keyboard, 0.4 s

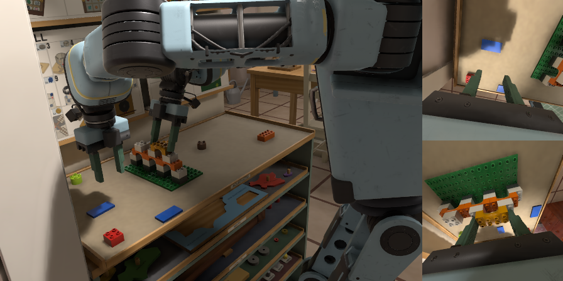R -158 389 928, -24 93 -27, 75 0 -67, 63. L -256 373 736, 0 100 1, 66 0 75, 47. Base. Camera 1305, -2 38 92, 100 5 0

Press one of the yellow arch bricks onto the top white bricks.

R> a1 r7 s2 x10
